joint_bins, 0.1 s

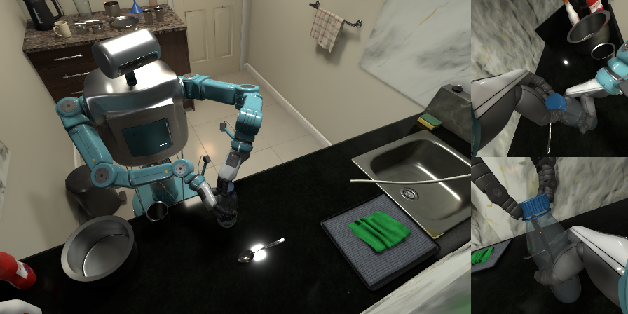R joints 77 -6 -69 73 7 -58 127, 650 187 103, 36 79 -50, 91 -41 0, 48, tips 17 14 124, 21 75 124, 4 80 124. L joints 115 33 -80 66 103 -74 -16, 644 169 221, 1 0 -100, -64 77 -1, 34, tips 22 -21 124, 23 -72 125, 5 -69 125. Torso joints 218. Camera 1071 -32 877, -60 31 -74, 43 90 3

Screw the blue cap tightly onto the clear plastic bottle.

132 129 122 128 131 128 133 123 128 121 128 128 132 128 128 130 128 129 129 126 132 125 130 137 57 132 135 129 128 124 129 128 125 129 128
